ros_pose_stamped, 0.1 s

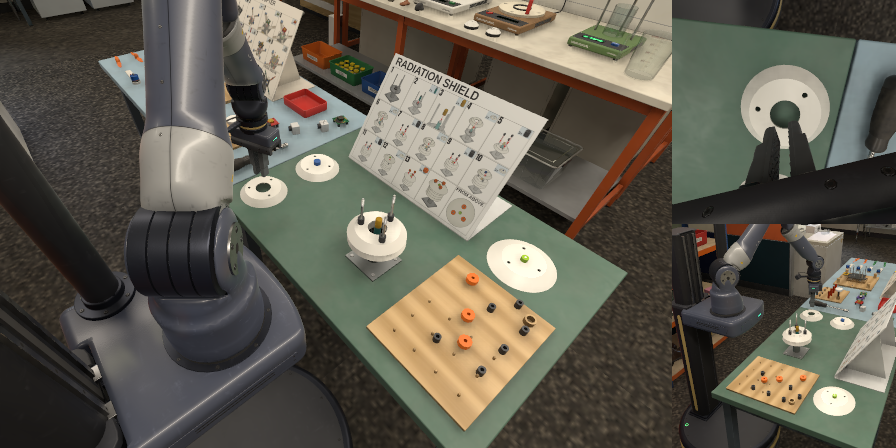R 342 347 72, 0 -1 -100, -39 92 -1, 13. Base. Camera 11 -330 644, 45 52 -72, 77 -64 2
pose: {position: {x: 0.3421, y: 0.3471, z: 0.0721}, orientation: {x: 0.197, y: -0.980, z: 0.007, w: 0.004}}
gripper: {position: 0.0125}
base: {forward: 0.0000, left: 0.0000, turn_left: 0.000}

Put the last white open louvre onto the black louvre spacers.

pose: {position: {x: 0.3426, y: 0.3477, z: 0.0663}, orientation: {x: 0.197, y: -0.980, z: 0.004, w: 0.003}}
base: {forward: 0.0000, left: -0.0001, turn_left: 0.000}
